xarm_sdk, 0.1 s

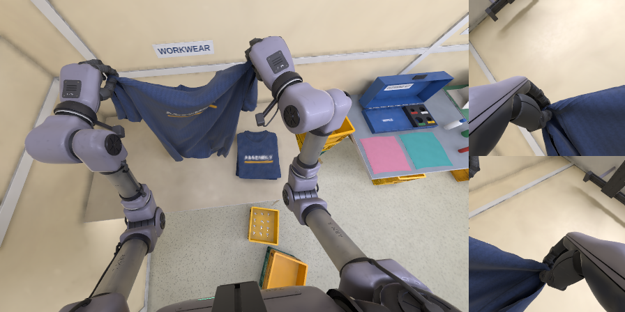R 600 -100 706, 80 6 -60, 53 39 75, 0, tips 15 39 124, 21 55 125, 5 55 125, -11 50 122, -29 51 109. L 599 285 682, 77 0 -64, -64 12 -76, 0, tips 15 -49 121, 22 -60 126, 5 -58 125, -11 -53 122, -29 -54 109. Base. Camera 216 -6 1006, 36 -4 -93, -11 -99 0
right.set_servo_cartesian([599.9, -99.9, 706.3, 128.6, 16.2, 107.2])
right.set_gripper_position(4)
right.move_thumb(14.9, 39.5, 123.8)
right.move_index(21.1, 54.9, 124.9)
right.move_middle(5.0, 55.0, 125.0)
right.move_ring(-11.0, 49.9, 121.8)
right.move_little(-29.0, 51.4, 109.2)
left.set_servo_cartesian([599.4, 284.6, 682.5, -130.0, 5.4, -94.5])
left.set_gripper_position(0)
left.move_thumb(15.1, -49.0, 120.7)
left.move_index(21.6, -60.3, 125.8)
left.move_middle(5.0, -58.3, 125.1)
left.move_ring(-11.3, -53.0, 121.6)
left.move_little(-29.4, -53.6, 109.1)
base.move(0.0, 0.0, 0.0)

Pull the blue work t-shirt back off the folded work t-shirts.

right.set_servo_cartesian([598.3, -100.4, 711.1, 129.4, 16.1, 107.3])
right.set_gripper_position(0)
right.move_thumb(15.1, 42.4, 123.1)
right.move_index(20.9, 53.2, 124.3)
right.move_middle(5.0, 54.4, 124.7)
right.move_ring(-11.1, 49.9, 121.8)
right.move_little(-29.2, 51.5, 109.2)
left.set_servo_cartesian([598.1, 284.7, 681.0, -130.2, 5.4, -94.5])
left.move_thumb(21.6, -79.9, 99.2)
left.move_index(19.5, -34.6, 114.4)
left.move_middle(5.0, -45.3, 118.9)
left.move_ring(-11.4, -53.3, 121.5)
left.move_little(-29.6, -53.5, 109.2)
